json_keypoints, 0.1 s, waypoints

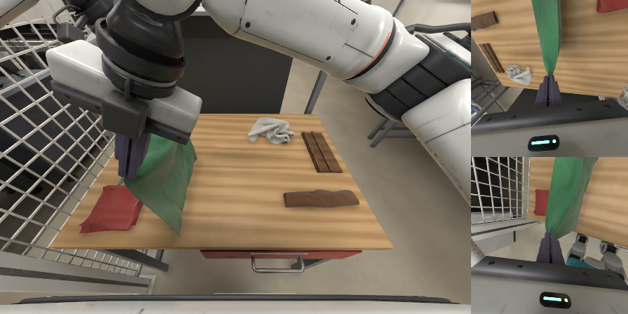R 309 178 1161, -4 50 -87, 0 -87 -50, 2. L 574 188 1160, 25 -30 -92, 0 95 -31, 2. Base. Head 0 49. Camera 148 0 1373, 66 0 -75, 0 -100 0
{"right": {"points": [313.8, 118.8, 1265.0, 308.8, 188.1, 1166.6, 308.8, 168.7, 1155.4]}, "left": {"points": [543.7, 224.0, 1270.9, 574.2, 198.8, 1157.0, 574.3, 177.5, 1164.0]}, "base": [0.0, 0.0, 0.000], "head": [-0.001, 0.850]}

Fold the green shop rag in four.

{"right": {"points": [313.8, 118.9, 1265.1, 308.8, 188.2, 1166.7, 308.8, 168.7, 1155.5]}, "left": {"points": [543.8, 224.4, 1270.4, 574.4, 199.2, 1156.6, 574.4, 177.9, 1163.5]}, "base": [0.5, 0.0, 0.000], "head": [-0.001, 0.836]}
